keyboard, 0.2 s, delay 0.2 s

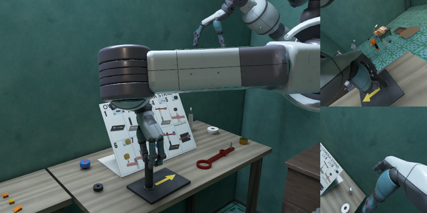R 245 159 1512, 0 100 0, -86 0 51, 119, tips 21 -14 152, 34 130 154, 9 130 155. L -31 503 945, 0 100 -1, -58 1 81, 25, tips 22 -34 153, 34 -82 154, 8 -78 154. Camera 627, 0 31 95, 100 -1 0

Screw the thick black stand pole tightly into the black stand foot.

L> a1 s1 q25 z16 thumb -1 0 0 index 0 -1 0 middle 0 -3 0
